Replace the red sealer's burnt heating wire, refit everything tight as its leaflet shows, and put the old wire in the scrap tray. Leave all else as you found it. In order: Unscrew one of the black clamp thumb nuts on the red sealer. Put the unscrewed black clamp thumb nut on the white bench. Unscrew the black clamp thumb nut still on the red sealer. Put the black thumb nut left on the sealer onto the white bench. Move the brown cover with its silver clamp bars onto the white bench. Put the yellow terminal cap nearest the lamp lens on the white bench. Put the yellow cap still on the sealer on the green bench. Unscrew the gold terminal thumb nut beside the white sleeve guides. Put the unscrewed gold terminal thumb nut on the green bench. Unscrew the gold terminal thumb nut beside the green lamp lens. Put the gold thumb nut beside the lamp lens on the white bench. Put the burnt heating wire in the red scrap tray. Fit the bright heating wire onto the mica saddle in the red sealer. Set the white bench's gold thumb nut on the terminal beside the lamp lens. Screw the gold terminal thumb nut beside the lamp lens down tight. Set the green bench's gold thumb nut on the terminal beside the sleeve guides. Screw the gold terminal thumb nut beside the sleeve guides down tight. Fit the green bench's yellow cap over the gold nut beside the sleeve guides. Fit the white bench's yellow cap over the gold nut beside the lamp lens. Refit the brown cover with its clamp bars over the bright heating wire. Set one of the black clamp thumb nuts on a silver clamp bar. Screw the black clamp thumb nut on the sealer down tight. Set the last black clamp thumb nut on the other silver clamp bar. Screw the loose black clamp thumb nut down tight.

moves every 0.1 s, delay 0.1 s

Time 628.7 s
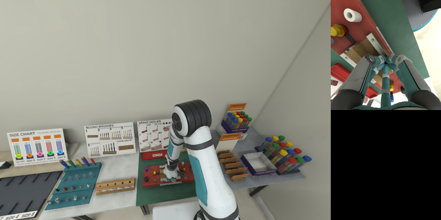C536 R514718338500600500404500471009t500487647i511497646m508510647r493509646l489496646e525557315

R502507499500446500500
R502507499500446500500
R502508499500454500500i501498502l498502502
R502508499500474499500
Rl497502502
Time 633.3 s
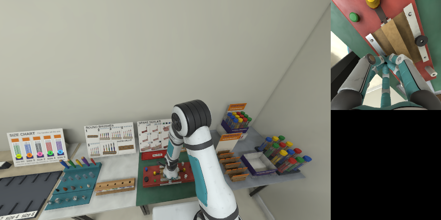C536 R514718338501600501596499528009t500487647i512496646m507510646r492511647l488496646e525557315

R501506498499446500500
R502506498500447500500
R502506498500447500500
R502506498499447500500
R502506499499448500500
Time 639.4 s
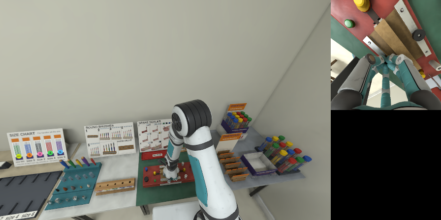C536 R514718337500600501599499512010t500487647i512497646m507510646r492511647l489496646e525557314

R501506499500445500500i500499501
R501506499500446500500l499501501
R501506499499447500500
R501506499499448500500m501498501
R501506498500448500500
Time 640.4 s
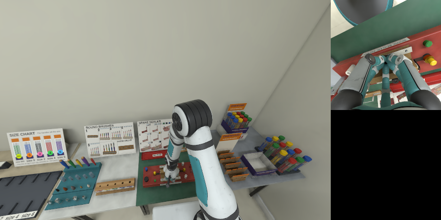C536 R514718338500600500454499589009t500487647i511496647m507509647r492511647l489495647e525557314

R502506498500446500500
R502507498500445499500
R502506499500445499500l498502501
R502506499499445500500
R502506499499446500500
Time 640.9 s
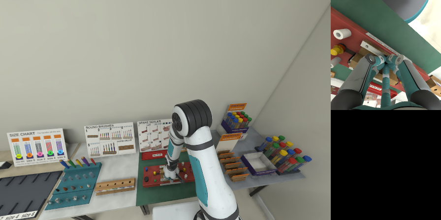C536 R514718338500600500401500510010t500487647i511497647m507510647r492511647l489496647e525557314

R502506499500445500500
R501506499500445500500
R501506499500445500500
R501506499500447500500l497502501
R502506499500463500500i501499501
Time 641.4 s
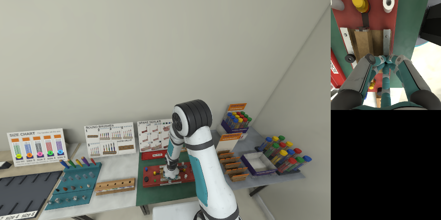C536 R514718338500600499437500422010t500487647i511497647m507510647r492511647l489496647e525557314

R502506499500484500500
hold
Ri502498501m502498500
R501506499
R501502499l497502501
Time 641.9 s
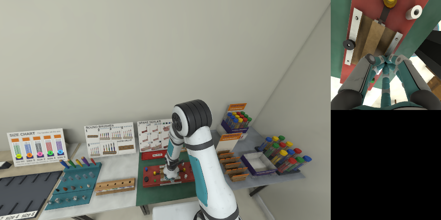C536 R514718337500600500465500406010t500487647i511497646m507510647r492511647l489496646e525557314

R501497499500500500500
R502496499500517500500m501499500
R502497499500538500500i499501500m499500500l500499500
R501498499501550500500l502499500
R500499499501553500500i499501499l502499499
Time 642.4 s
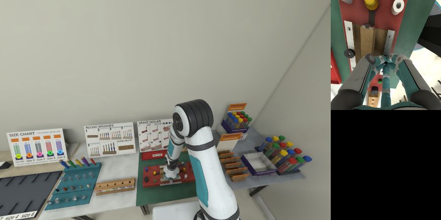C536 R515717337500600499433500425010t500487647i513495647m508510647r493511647l487497647e526556313

R501499499500553500500
R501500499500553501500
R501500500500553501500
R501499499500553500500
R501499499500554500500
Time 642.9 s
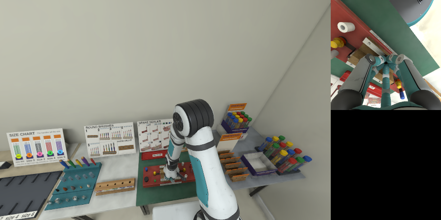C536 R515717337500600500401500515010t500487647i512496647m508510647r493511647l488496647e526556313

R501499499500554500500
R501500500500553500500
R501500500500553500500
R501499499500553500500
R501499499500553500500
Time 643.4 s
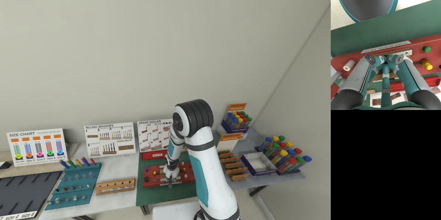C536 R515717337500600500458500591010t500487647i512496647m508510647r493511647l488496647e526556313

R501499499500553500500
R501500499500554500500
R501500499500554500500
R501499500500553500500
R501499500501553500500
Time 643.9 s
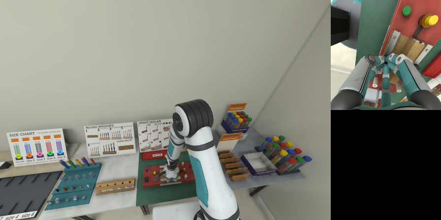C536 R515717337500600500553500585010t500487647i512496647m508510647r493511647l488496647e526556313

R501499499501553500500
R501500499500553500500
R501499499500553500500
R501499499500553500500
R501499499500553500500
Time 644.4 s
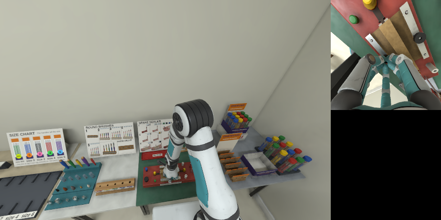C536 R515717337501600500600499502010t500487647i512496647m508510647r493511647l488496647e526556313

R501500499501554500500
R501500499501554500500
R501502499500543500500
R501506500500522500500
R501508500500496500500
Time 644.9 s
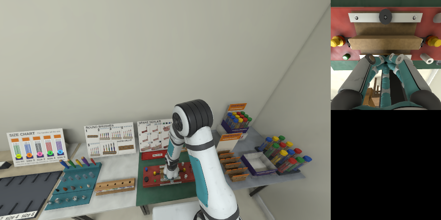C536 R515718337500600500565500424010t500487647i512496647m508510647r493511647l488496647e525556313

R501506499500470500500
R501506498500453500500r501498499
R501506498500446500500i499499501
R501506498499445500500r502498499l500499501
R501506498499445500500m499498499r502497499
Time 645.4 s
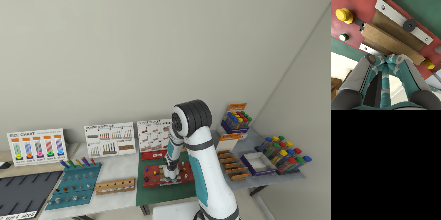C536 R514718338500600501598500481010t500487647i512497646m507511647r492511647l489497646e525557314

R501506498499445500500i499498501
R501506498500445500500l500499501
R502506498500446500500m500499499r503497498
R502506498499446500500
R501506498499447499500i499498501r503496497l500499501
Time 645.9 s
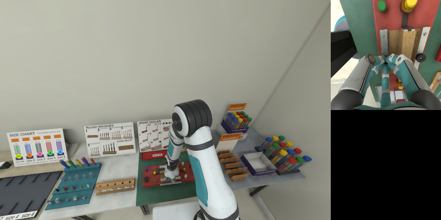C536 R514718338500600501570500571010t500487647i512497646m507511647r492511648l489496646e525557314

R502506498500447499500
R502506498500448500500r504496497
R502506498499448500500l500500501
R502506498499448499500i499497501r504496497
R502506498500447499500
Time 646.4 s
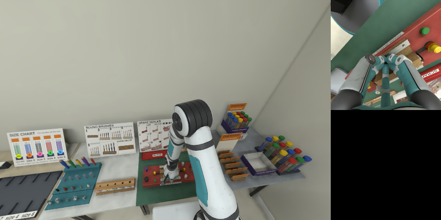C536 R514718338500600500483500598010t500487647i512497647m507511647r492511647l489496647e525557314

R502506498500447500500r504495497l500500501
R502506498500446500500
R502507499500445500500r504495496
R502507499500445500500r504495496
R502507499500446500500l499500501
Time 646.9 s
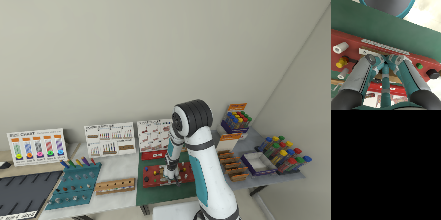C536 R514718338499600500409499541010t500487647i511497647m507511647r493510647l489496647e525556314

R502507499500446500500r501498499
R502507499500445500500r499501501
R502507499500445500500i499496500l498501501
R501507499500445500500r499501501
R501506499500445500500
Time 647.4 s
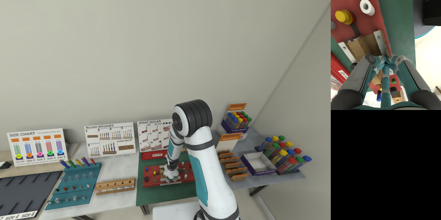C536 R514718338500600500416500446009t500487647i511497646m508511647r493510646l489496646e525557314

R501506499500446500500i500496501
R501506499500461500500
R502506499500482500500l497501502
R502502499
R501497499
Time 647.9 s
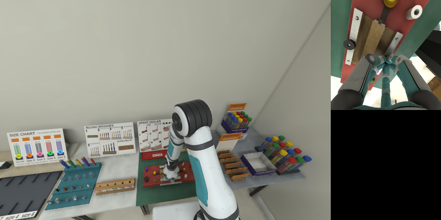C536 R514718337500600500465500406010t500487647i511497646m508511647r493510646l490496646e525557314

R501496499i501499501
Ri500501500l499500500
Rl501500499
R501499499
Ri501500500
R501499499500502500500t500497500i504499500m502503500r498503500l497499499
R501499499501504501500t500493500i507498500m504505500r496506500l493498499
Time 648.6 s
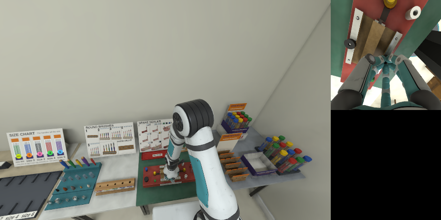C536 R515717337500600500465500406010t500487647i512496647m508511647r493510647l488496647e526556313

R501499499503506501500t500491500i509497500m505507500r494508500l491497500
R502499499503507501500m504506500
R501500499502507502500
R501500499502506502500l498499500
R501503499502504501500
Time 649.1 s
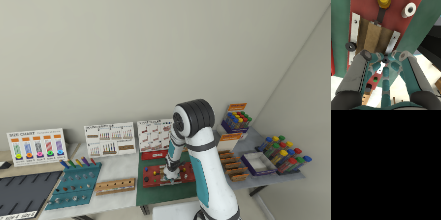C536 R515717337498600503455502411028t500478647i521493647m513518646r487518647l479493647e526555312

R501507499
R501509499
R501508499
R501505499
hold
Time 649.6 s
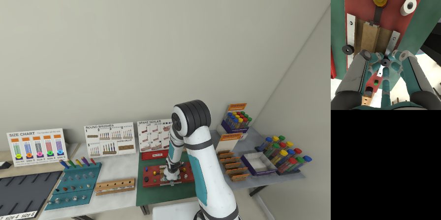C536 R515720337498600505452503412029t500477647i521493647m513518647r487519647l479494646e525558315

hold
Rt500501500i498501500m500499500r500499500l500499501
Rt500505500i495502500m498497500r503496500l503500501
Rt500506500i494502500m497496500l504500501
Rt500506500i494502500m497496500r503496500l505501500
Rt500501499i498501499m497496499r501499499l506502499
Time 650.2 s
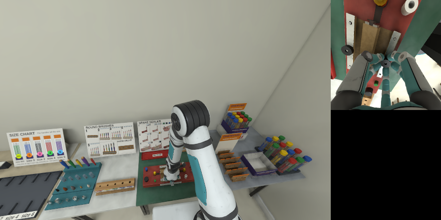C536 R515721337498600505452504412023t500481647i518494647m512516647r488516647l481494647e524558316

Rt500503498i496501498m499498499r502497498l504501498
Rt500508496i489503494m495493495r506491495l510503494
R501496499t500513494i483505490m491488491r510486491l516505490
R501490499t500511495i485505492m492490493r508488493l514504492
R501485499
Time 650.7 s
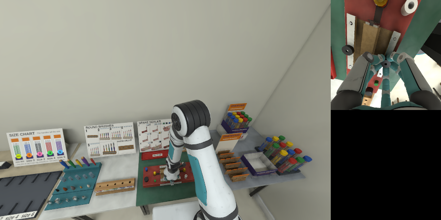C536 R515720337498600505452503412019t500483647i516494647m510514646r489515647l483495647e525558315

R501483499m493490494
R501483499
R501484499
R501489500
hold
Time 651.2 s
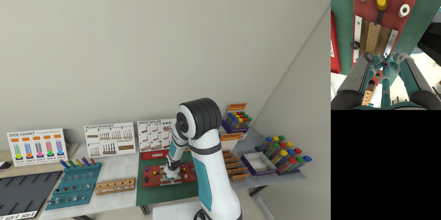C536 R515711337498600505452504412019t500483647i516495647m510514646r489515647l483495647e528551308

hold
R492492505500510500500
R482486511499520501500
R470489519498528501500i486506492m492489493r508487492l515503492
R460496525498533500500t500512494i484507491m491488492r509486491l517503491
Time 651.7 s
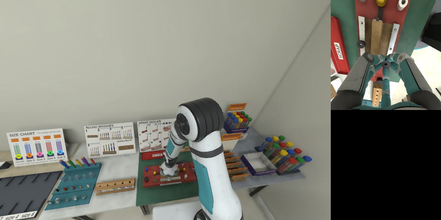C536 R509708340498600505436502423019t500483647i516495647m510514646r489515647l483495647e527550305

R455499528498535500500t500513493i482507489m490486491r511484490l518504490
R454500528499536501500m490485490r511484489l519505489
R455499528499537501500m491485490
R455499528499537500500
R455499528499536500500
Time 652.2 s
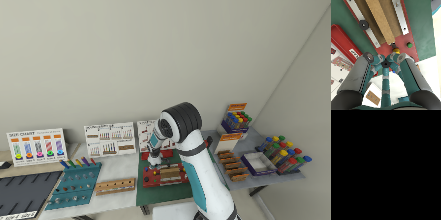C536 R485707355501600502402501479019t500483647i516495647m510514646r489515646l484495647e517557309

R454499528500536500500
R455499528500536500500
R455499528500536500500
R455501529500536500500
R455503528500536500500
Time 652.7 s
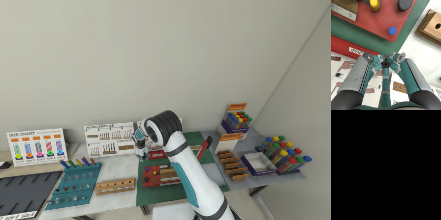C536 R460707371503600500411503545019t500483647i516495647m510514646r489515646l484495647e505569316

R457511527501536500500
R461521524501536499500
R469533519501536499500
R478542514501536499500
R487545508501532499500
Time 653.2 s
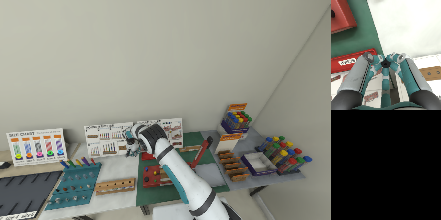C536 R439719383505600498458504591019t500483647i516495647m510514646r489515646l484495647e493593323

R495542503501525500500
R499531501501514500500
R501520500
R501509499
R501502499501500501500
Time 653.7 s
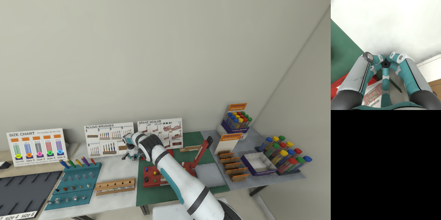C536 R436736385506600496487504599019t500483647i515495646m510514646r489515646l484495647e489613326

hold
hold
Rt500510495i487506493m493489494r508488493l515504492
Rt500504498i495502498m498496498r503496498l505501498
Rt500499500i501500500m500501500r500501500l500499500
hold
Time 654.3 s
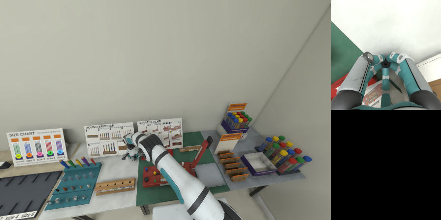C536 R436736385505600497488504599020t500483647i515494647m510514646r489515647l483495647e489613326

Rt500499500i501500500m501500500r500500499l500500499
Ri501500500m501501500r500501500l500500499
Rt500497499i504499500m502503500r498502500l498499499
Ri505499500m503503500r498503500l498499499
Rm503503500l498499500
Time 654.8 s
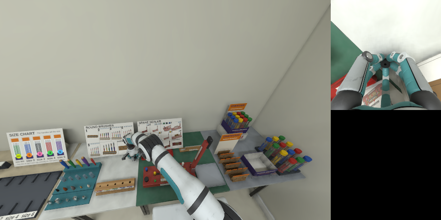C536 R436736385505600497488504599023t500480647i516494646m510516646r488517646l481494647e489613326

Ri504499501r498503500l499500500
R502498499m503503501r498503501
R502487499i504499502
R502474499500502500500m501501501r500500501
R505460497501513500500i501500500m499499500r502498500
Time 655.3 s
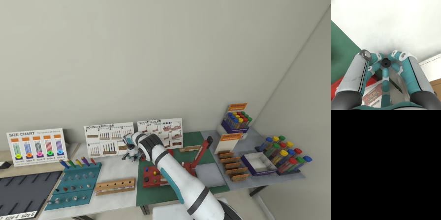C537 R436735385505600497488504599030t500478646i521493646m514519646r485520647l479494647e490612326

R511453495502525500500i499500499m499498500
R520452493502532500500
R529458490501534500500
R539469487501535500500
R545480485501535499500i500501500
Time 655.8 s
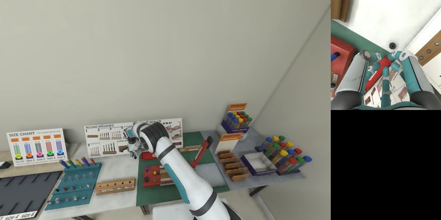C536 R444713382504600498532501595028t500478646i521493646m513517646r487518647l479494647e496588322

R549490484501535499500
R550495483502534500500
R551498483502534500500
R551499482501535500500
R551499483500535500500
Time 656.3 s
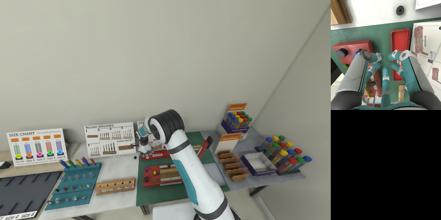C536 R469707374502600499583499556028t500478646i521494646m513517646r487518647l479494647e508569318

R551499483501534500500
R550499483501534500500
R550499483501534500500
R548499484500533500500
R543499485500529500500
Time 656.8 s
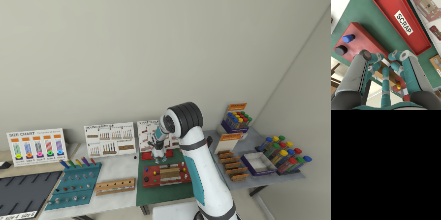C536 R496707366501600500600499495028t500478646i521494646m513517646r487518647l479494647e521560316

R533499488500523500500
R524499491501516500500
R513499495500508500500
hold
hold
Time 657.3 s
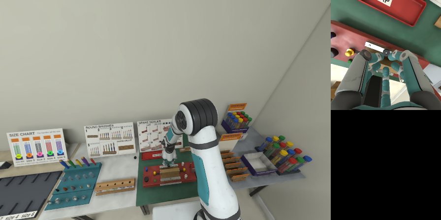C536 R511707361500600500591500459028t500478646i521494646m513517646r487518647l479494647e529556314

R501502500t500501500r501499500l502500500
R501503500t500504500i496501500m497497500r503496500l505501500
R501504500t500508500i493502500m495494500
R501505499t500504500i491502500m495493500r503496500l505502500
R501507499t500504500i496501500m497496500r503496500l505502500
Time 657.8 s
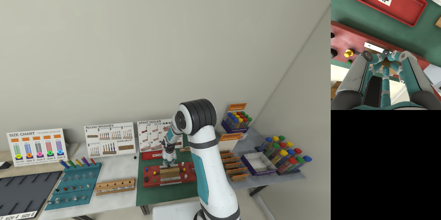C536 R511709361500600500591500459021t500482646i518494646m511515646r489515647l483494647e529556315

R501507499t500504500i496501500m498497500r503496500l505502500
R501508499t500503499i497501498m498497498r502496498l504501498
R501508499t500501500i499500500m499499500r501498500l502500500
R501508499t500501500i498501499m499499499r501498499l503501499
R501507499t500503499i496501498m498497498r503496498l505502498
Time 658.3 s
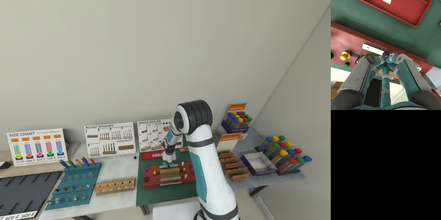C536 R511713361500600500591500459009t500487646i512496646m507510646r492510646l488496646e528559318

R501506499t500499500i501500500m500501500r500499500l501500500
R501505499t500502499i496501499m498497499r503496498l504501498
R501505500501501500500t500500501i500500501m500501501r500500501l499500500
R501505500t500502499i498501499m499499499r502498498l503501498
R501508499500500500500t500501500i500501500m500500501r499500500l499500500
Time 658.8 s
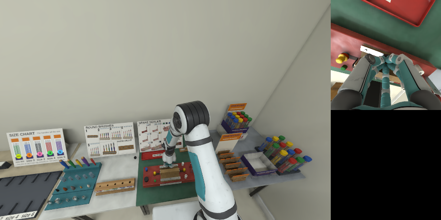C536 R512717361500600500591500458008t500488646i512496646m507510646r493510647l489496646e527562320

R501510499500496500500r500500499
R501508499500478500500i500500501r500500501
R501508499500458500500l500500501
R501508499500448500500
R501508499500446500500m501500501
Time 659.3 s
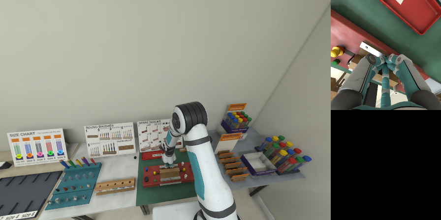C536 R511719362500600500599500488008t500488647i511496646m506510646r493509646l489496646e526563323

R501508499499446500500
R501508499499446500500
R501508499500446500500m502501501
R501508499500446501500i501500501
R501508499499446500500l499501501
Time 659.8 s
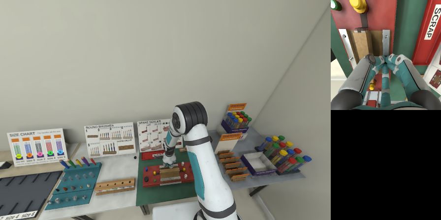C536 R511718361501600501565499576007t500488647i511496646m506509646r493509646l489496646e526563322

R501508499499446500500
R501508499500445500500
R501508499500445500500
R501508499500446500500r500502500
R501508500499446500500m502501501
